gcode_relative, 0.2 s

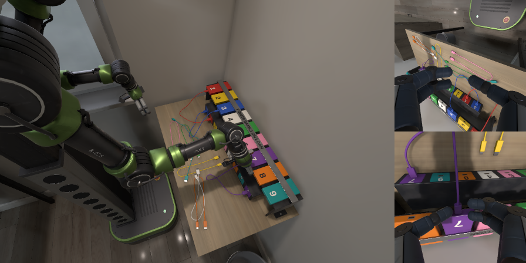R 585 -218 135, 34 14 -93, -11 99 11, 23, tips 0 -21 130, 12 20 130, -12 19 131. L 230 158 187, 24 -53 -82, 0 84 -54, 25, tips 0 22 130, 12 -20 130, -12 -21 131. Base. Camera 256 -504 910, 20 54 -82, 94 -33 1

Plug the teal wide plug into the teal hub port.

T1 G91 G1 X-1.4 Y-0.2 Z14.0 A-3.4 B6.7 C-2.6 S25.3
T1 M100 (thumb) 0.0 -1.2 -0.1
T2 G91 G1 X0.0 Y0.0 Z0.0 A0.0 B0.0 C0.0 S25.2
